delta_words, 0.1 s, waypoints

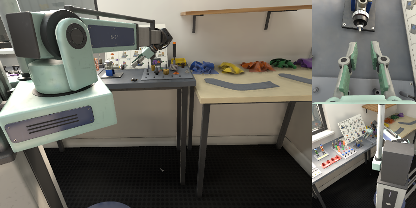R -138 241 1057, -79 61 8, -4 -18 98, 24. Base. Camera 1161, -2 44 90, 100 5 0

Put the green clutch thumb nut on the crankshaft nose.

R right 50 up 13 away 11 tipaway 22 ccw 10 tipright 16 open 3 B500500500
